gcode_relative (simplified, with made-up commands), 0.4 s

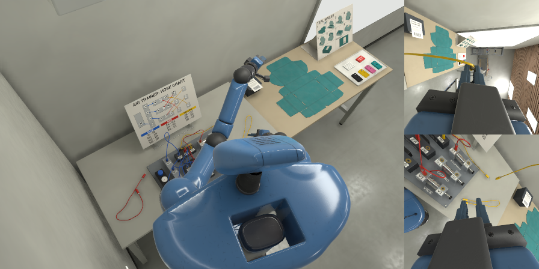R 434 -280 220, 60 30 -74, 79 -37 50, 22. L 653 -368 573, 57 -76 -31, -4 -40 91, 11. Base. Camera -262 286 1586, 49 -20 -85, -32 -95 4

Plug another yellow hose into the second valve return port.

T2 G91 G1 X-0.1 Y0.5 Z-6.3 A0.7 B-0.2 C0.2 S0.0
